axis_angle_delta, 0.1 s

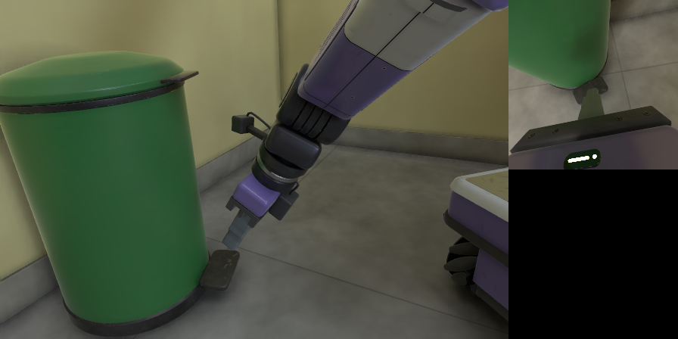R 683 -337 98, 39 -35 -85, -66 -75 0, 0. Camera 739 131 416, -19 -90 -39, -97 23 -7

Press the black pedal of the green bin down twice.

position: -0.1 0.0 0.0; rotation: -0.64 0.45 0.63 0.1
